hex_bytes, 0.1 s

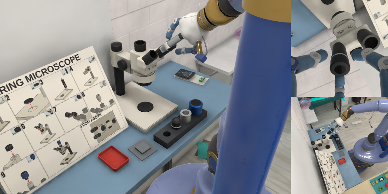R 68 389 798, -54 68 50, -77 -63 4, 46, tips 0 -31 146, 27 15 146, -26 16 146. Base. Camera 678, -1 59 81, 100 2 0

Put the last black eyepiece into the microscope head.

80A806790800800800AAF800800800800800800800800800800800800
